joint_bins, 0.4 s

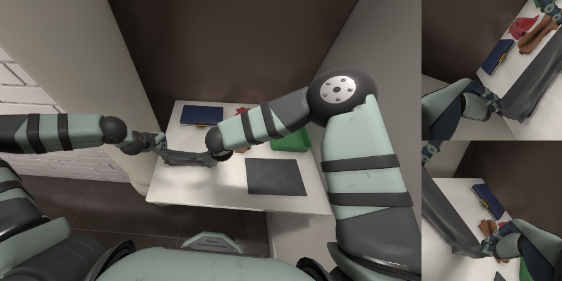R joints 118 -3 56 111 58 20 18, 461 18 120, -1 1 -100, 100 6 -1, 0, tips 13 32 106, 20 40 105, 5 41 105, -8 36 47. L joints 120 54 46 128 47 30 -31, 460 227 120, -1 0 -100, -100 8 1, 0, tips 13 -36 103, 21 -41 105, 5 -41 104, -9 -36 47. Torso joints 787. Base. Head 5 54. Camera 127 8 670, 58 5 -81, 8 -100 0

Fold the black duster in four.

134 136 128 123 123 120 115 0 128 128 128 128 128 128 128 128 128 128 128 128 133 118 133 120 133 117 134 0 128 128 128 128 128 128 128 128 128 128 128 128 128 128 128 128 128 128
